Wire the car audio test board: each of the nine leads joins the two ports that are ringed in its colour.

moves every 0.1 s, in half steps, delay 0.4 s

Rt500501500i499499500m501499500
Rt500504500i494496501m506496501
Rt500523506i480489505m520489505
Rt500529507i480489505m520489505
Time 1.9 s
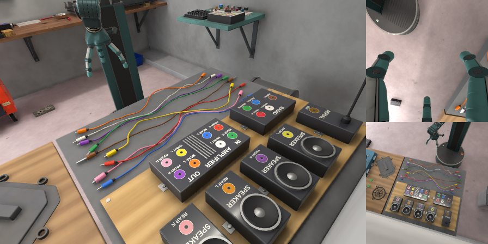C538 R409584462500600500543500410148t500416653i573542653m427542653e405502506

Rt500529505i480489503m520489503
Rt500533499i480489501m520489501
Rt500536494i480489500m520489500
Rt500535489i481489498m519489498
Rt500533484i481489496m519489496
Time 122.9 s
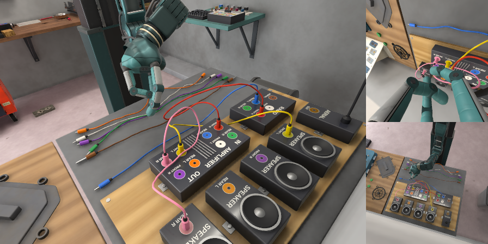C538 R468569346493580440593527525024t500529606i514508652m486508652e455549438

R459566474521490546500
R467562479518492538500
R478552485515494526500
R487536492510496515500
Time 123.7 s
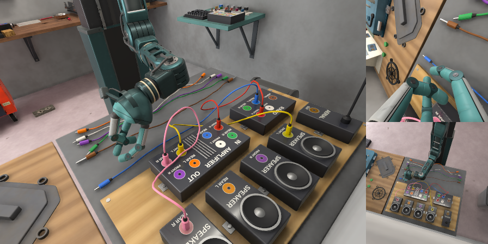C538 R450591337453577458560563548024t500529606i514508652m486508652e459548429

hold
hold
R497502499
R488510493
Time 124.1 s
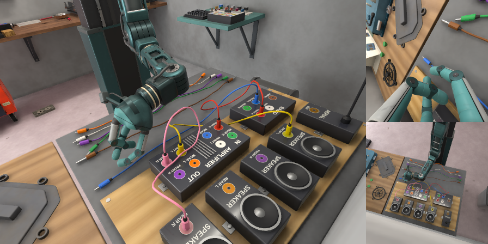C538 R449593336451576458558565550024t500529606i514508652m486508652e459547428

R481520486502498499500
R476524482
R475524480
R478528481500498500500
R479530483
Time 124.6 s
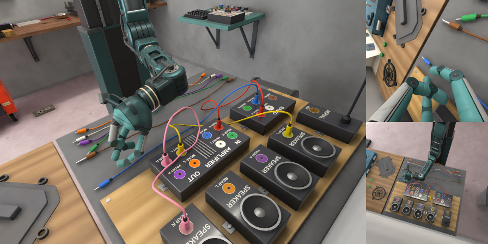C538 R448594335451576458558565550024t500530606i514508652m486508652e459547427

R484528487
R489524490
R494518494
R499512498
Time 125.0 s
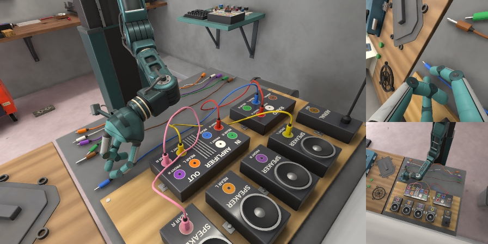C538 R443600331452577458557564551024t500529606i514508652m486508652e459546423

R500508500
Ri501501501m498501501
Ri502501502m497502502
Ri503502503m495503502
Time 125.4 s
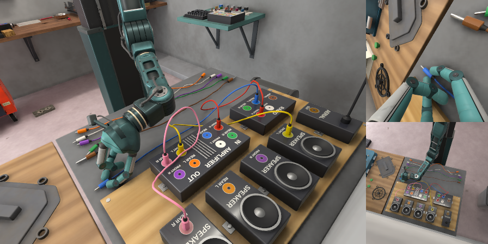C538 R441604329452577457557564551023t500530606i513508652m487507652e459546420

Ri492496500m507496500
Ri484491489m517490489
Ri485491489m516491489
Ri487493490m514493490
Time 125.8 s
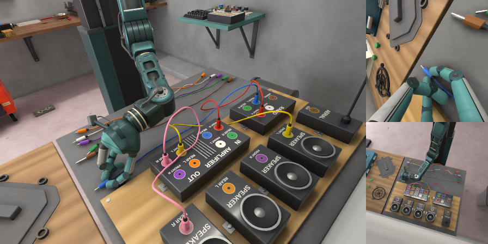C538 R441604329452577457557564551023t500529606i513507652m487507652e459546420

Ri488493492m512493492
Rt500500499
Rt500500498i488494493
hold
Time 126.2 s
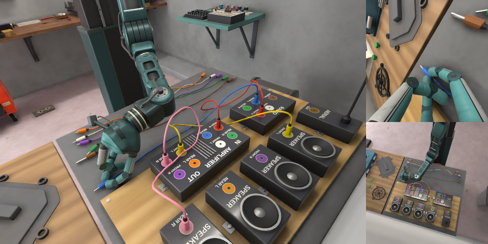C538 R441605329452577457557564551019t500529606i510506651m490506651e459546420

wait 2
R501490502502500496500
R504474502502502492500
R508448502501504483500
R516428502502506475500
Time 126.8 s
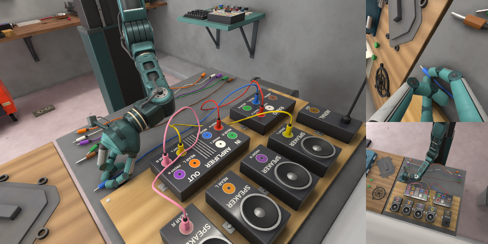C538 R441605329452577457557564551019t500529604i510506651m489506651e459546420

R529408505504506462500
R544398505505506453500
R555398507508506450500
R562404510508506447500
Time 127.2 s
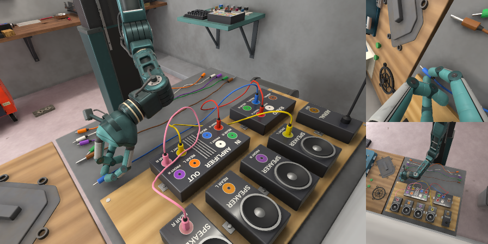C538 R443595330461583460566556550019t500529604i510506651m490506651e457547424

R568416515510506446500
R574428521513506446500
R581446526517506446500
R585464531521508448500
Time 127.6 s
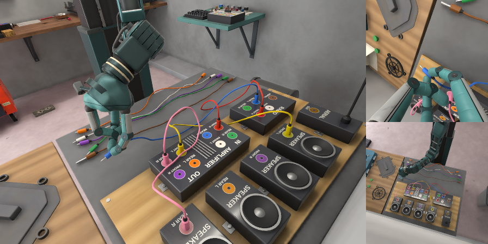C538 R455574332491593465583526549019t500529604i510506651m490506651e458546421

R587488534525508450500
R589508537528508451500
R586526539533506452500
R581540540536506457500
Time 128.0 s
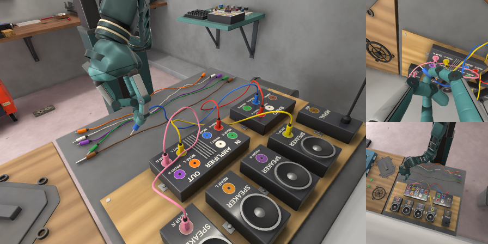C538 R470563337523594473588492547019t500529604i510506651m490506651e459544415

R573554538540506459500
R566562538541506461500
R549562530537504469500
R533560521530504476500
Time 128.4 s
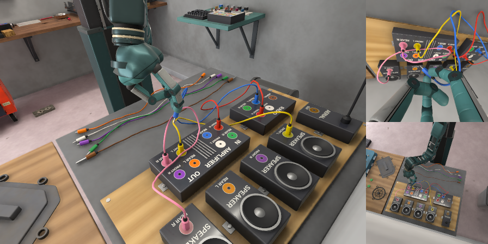C538 R489565345553584490581454537019t500529604i510506651m490506651e459543412

R517548511522502483500
R506536506512502490500
R501520502507502496500
R499510503
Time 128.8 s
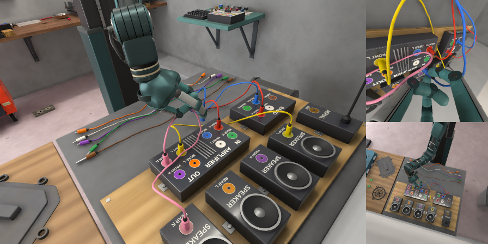C538 R503579354574567511565426516019t500529604i510506651m490506651e458543413

R500502500500500500500
R500502500
hold
hold
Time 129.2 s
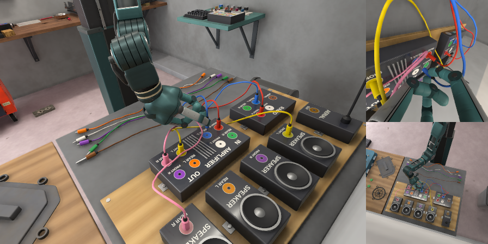C538 R504583354577562515561422511019t500529604i510506651m490506651e458543412

R497510499503500493500
R497520499504500488500
R497520499
R498516501
R500512500
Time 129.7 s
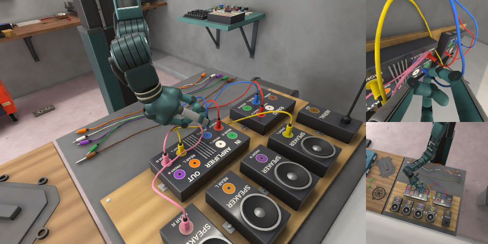C538 R504584354577562515561421511019t500529604i510506651m490506651e458543412

R501510502
R500504500500500500500
hold
hold
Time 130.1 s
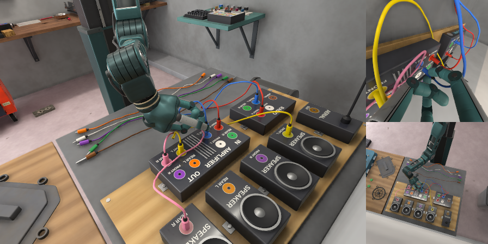C538 R503588355580558516557418509019t500529604i510506651m490506651e457543412

hold
hold
R503504501
R503510501
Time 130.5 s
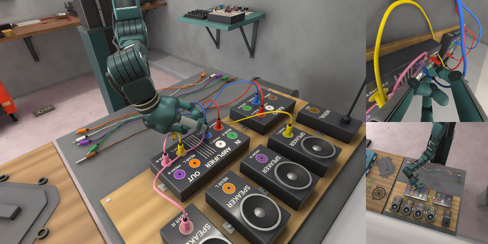C538 R503588355580557516557418509019t500529604i510506651m490506651e456543412

R500516500
R500520500
R503518501
R503514501
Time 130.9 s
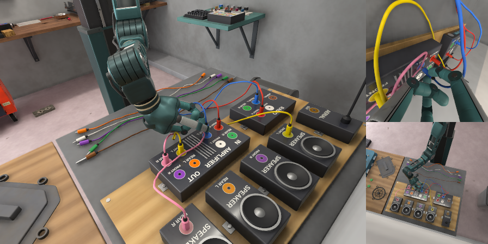C538 R504589355580557515557418510019t500529604i511506651m490506651e457543412

hold
hold
R501508502i506503500m495503500
Ri508505499m492505499
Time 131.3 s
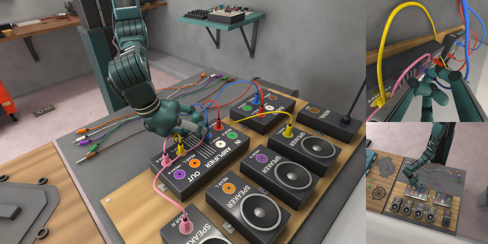C538 R504591354581557515556418510018t500529604i510506650m490506650e457543412

hold
Rt500500501i505503500m493504500
Rt500500502i500500502m500500502
Rt500500502i497498503m503498503
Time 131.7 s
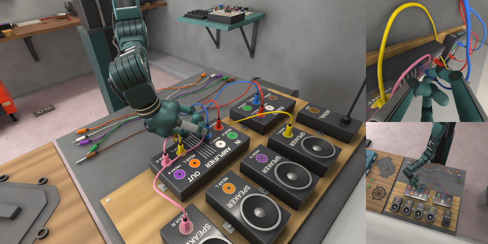C538 R504592355580557516557418509023t500529604i513507649m487507649e457543412

hold
hold
hold
hold
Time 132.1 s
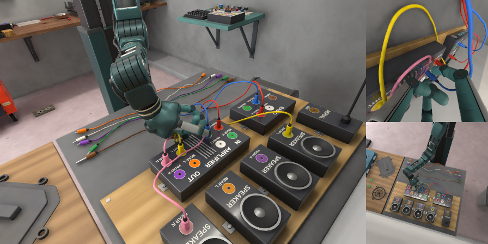C538 R504592355580558516557418509029t500530606i517510651m483510651e457543412

R506476501499500503500
R508456502496500505500
R507466500
hold
hold
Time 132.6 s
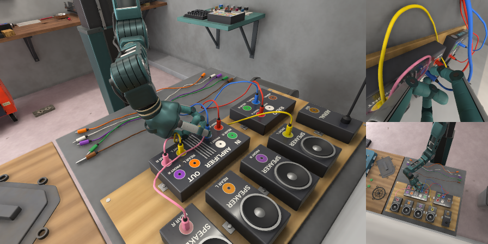C538 R504592355580558516557418509025t500530606i514508652m486508652e457543412

hold
hold
Ri491495499m509495499
Ri484491490m516491490
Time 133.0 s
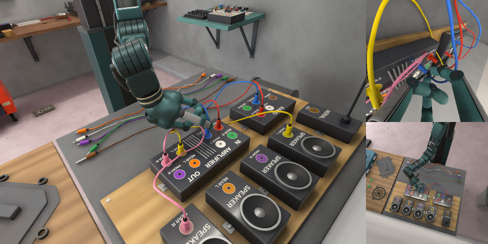C538 R505586355579560514559420511025t500530606i514508652m486508652e457543413

Ri483490489m517490489
Ri484491489m516491489
Ri484491489m516491489
hold
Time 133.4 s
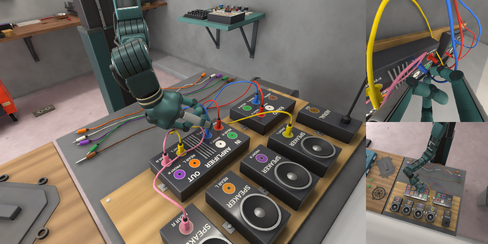C538 R505586355579560515559420511019t500529606i510506652m490506652e457543413

Rt500500498
hold
hold
R500508500
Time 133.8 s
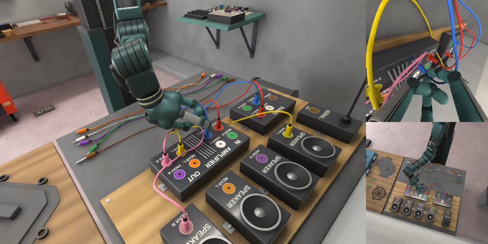C538 R505586355579560515559420511016t500529607i508505650m492505650e457543413

R501516502
R501522502501500502500
R501530502
R503534501
R503532501
R501530502t500500502
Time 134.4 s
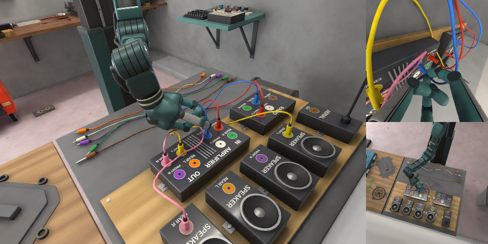C538 R505587355579559514558419511016t500529604i508505650m491505649e457543413

Rt500500499
hold
hold
Ri508504499m492504499
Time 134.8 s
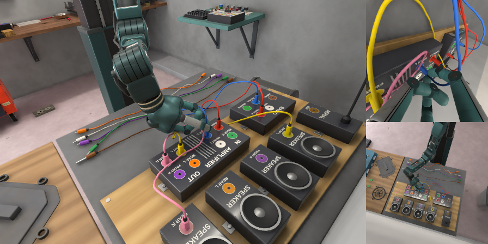C538 R505589354580559514557419512017t500529605i510506649m492505649e457543412

Rt500500501
Ri508505499m492505499
R504506499t500500502i506503500m492505499
Rt500500502i500500502m498501502
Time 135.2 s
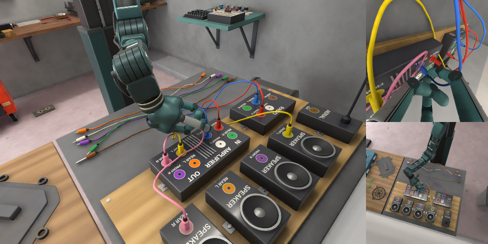C538 R505589354580559514557419512017t500529604i510506649m492505649e457543412

Ri496498503m504498503
Ri494497502m507496502
Ri497498502m504497502
Rm501499502
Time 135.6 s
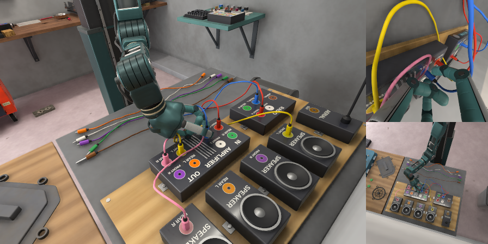C538 R506593354579560515559420510032t500530605i519511648m481511647e458544413

hold
hold
hold
R483488497
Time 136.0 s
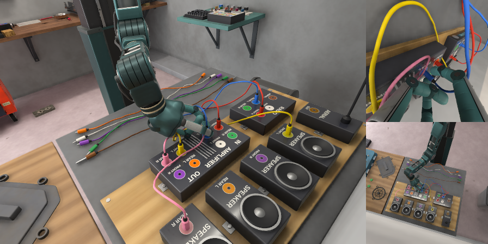C538 R505592355579560515559420511025t500530606i514508652m486508651e458543413

R468472488499500503500
R454440463497500514500
R450412442495502522500
R469408449496516508500
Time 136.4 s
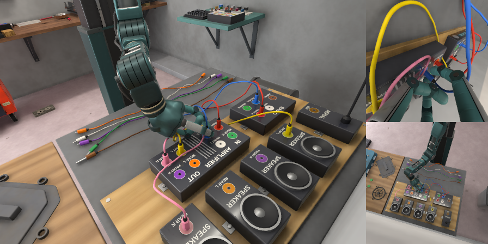C538 R505592355579560515559420511025t500529606i514508652m486508652e457543413

R499424469500532488500
R533452495505544478500
R555474514512548475500
R567488533521548477500
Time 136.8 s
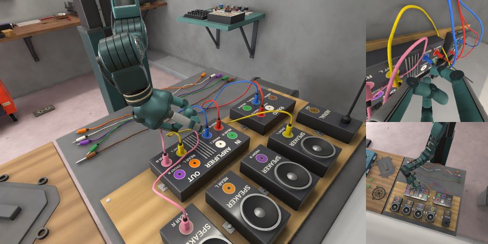C538 R497581348573567513566426512025t500530606i514508652m486508652e457541407

R570494540526548478500
R570496548532544479500
R565496555536542481500
R561494563540540484500
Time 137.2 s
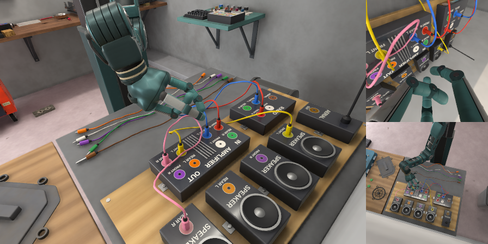C538 R503569345582556490555417487025t500529606i514508652m486508652e457543412

R555494569542538484500
R548492574543534486500
R542490578547532488500
R534488581549532491500
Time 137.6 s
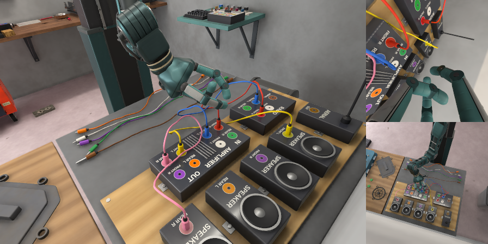C538 R518567356583549475534419452025t500530606i514508652m486508652e458547423

R528490582551530493500
R520490582552528495500
R516490583551528498500
R512492583552528499500
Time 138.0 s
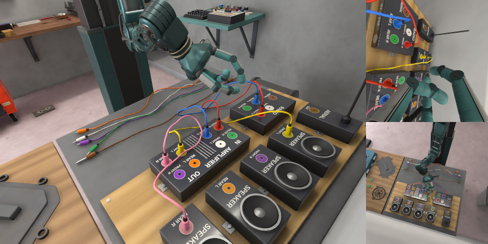C538 R527565370581550470514434426025t500529606i514508652m486508652e457548430

R508496585552528499500
R504498583553526501500
R502498583553526504500
R499502582552524506500
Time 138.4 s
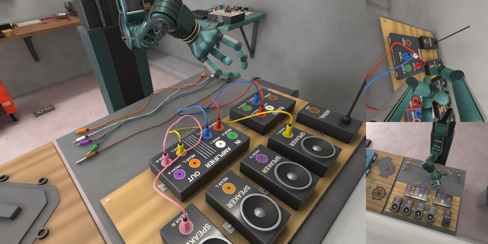C538 R532563390575560473491470405025t500530606i514508652m486508652e453549440

R498504580552524506500
R495506573550522508500
R494508564544518509500
R494506549533512507500
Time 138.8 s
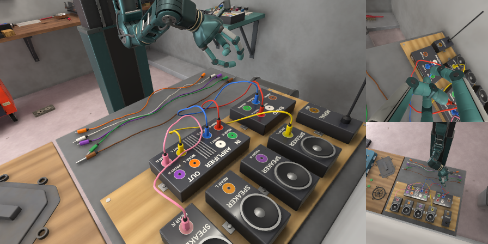C538 R533563408569570484471507405025t500530606i514508652m486508652e447549448

R497504535524508503500
R498502518514506503500
hold
R500500500
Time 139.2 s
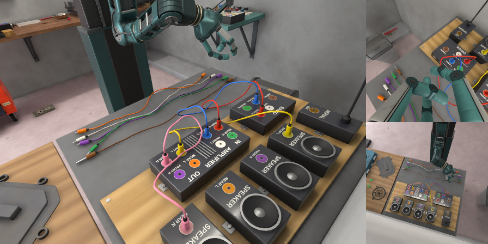C538 R532564422564577498457533416025t500530606i514508652m486508652e443548451

hold
B499500500
B490500500
B476500500
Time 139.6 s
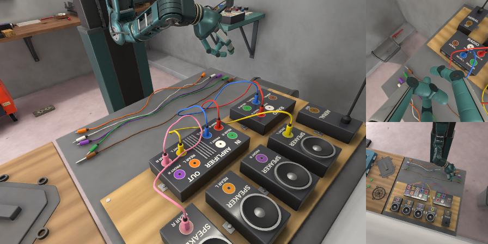C538 R531565427562578504453541422025t500530606i514508652m486508652e440548453

B465500500
B465500499
B475500499
hold
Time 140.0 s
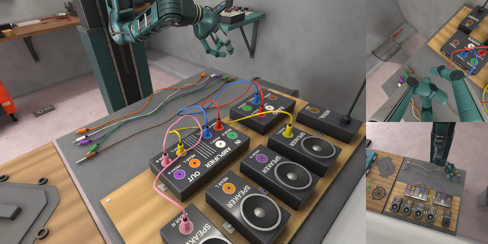C538 R530565429562579504453541422025t500529606i514508652m486508652e439548454

hold
hold
hold
hold
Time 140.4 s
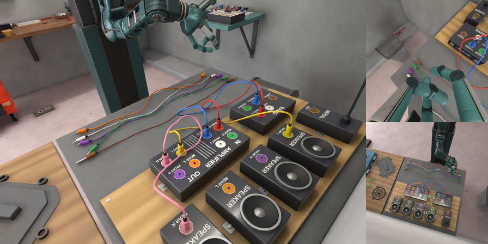C538 R520564440563578503453541422025t500530606i514508652m486508652e430548465

hold
hold
hold
hold
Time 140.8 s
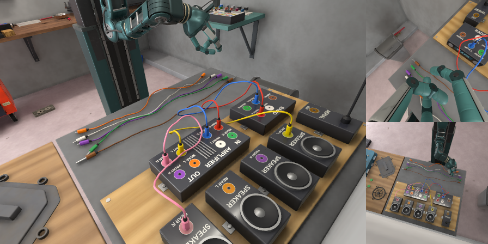C538 R522565438562578504453541422025t500530606i514508652m486508652e431548464

hold
R497500507508502502500
R493500512517504503500
R494504516526504507500
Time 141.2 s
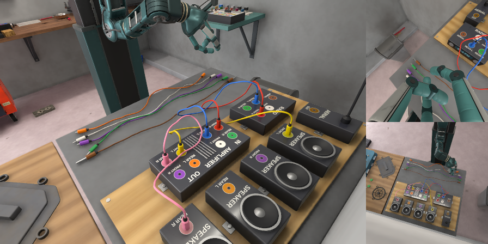C538 R522565438562578504453541422025t500530606i514508652m486508652e431548464

R494514520535506510500
R499532524541506511500
R505552530542506513500
R513574530537504512500
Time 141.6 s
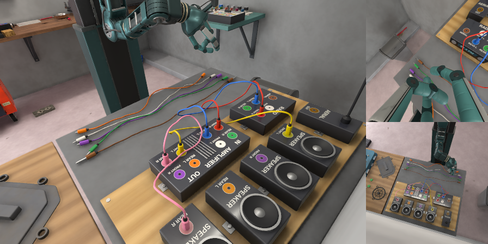C538 R521565441560579511450548428025t500530606i514508652m486508652e431548464

R520588527527502509500
R521582522516500506500
R518568517509500503500
R514548510
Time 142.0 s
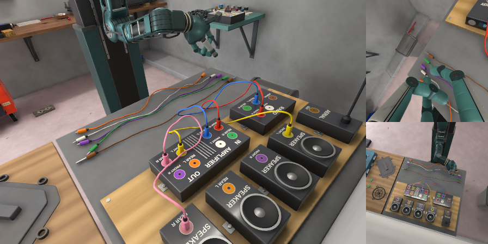C538 R521573446554578530443561445025t500529606i514508652m486508652e432548464

R507530507501500502500
R503516505
hold
R500502500
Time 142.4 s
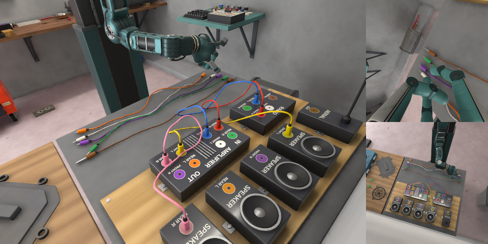C538 R525591451551576539440565453025t500530606i514508652m486508652e434548460

hold
hold
R500500500
R501502502
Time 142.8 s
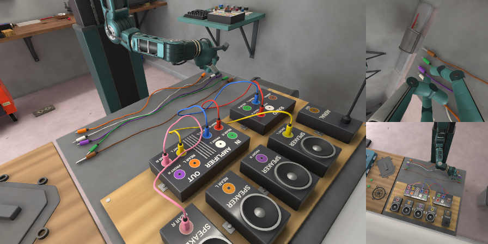C538 R526593452551577539440564453025t500530606i514508652m486508652e434549460

R510510508
R522518515
R526522518
R526524518502502499500
R524528518
R521530517
R516528513
